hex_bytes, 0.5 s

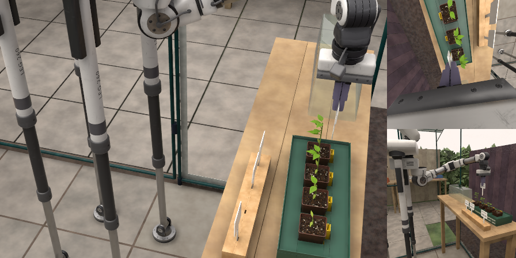R 312 720 969, 0 100 -1, -97 1 23, 1. Base. Camera 958, 0 63 78, 100 0 0

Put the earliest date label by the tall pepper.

67B78AA467FB7EC7DCFFF800800800
